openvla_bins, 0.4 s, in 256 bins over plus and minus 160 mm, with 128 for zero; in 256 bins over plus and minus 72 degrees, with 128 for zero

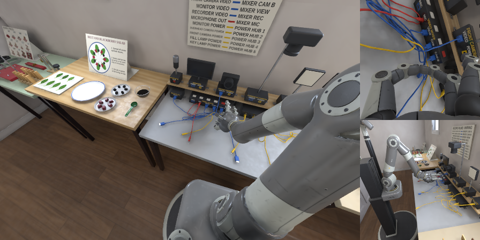R 262 -14 813, -7 -24 97, 59 -79 -16, 0, tips 0 -12 156, 30 106 171, 0 6 159, -30 104 172. Base. Head 16 52. Camera 701, 0 -62 -79

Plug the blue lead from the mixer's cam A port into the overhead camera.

128 128 128 128 128 128 35 128 118 130 128 143 117 128 143 132 128 145 115 128 128 128 128 128
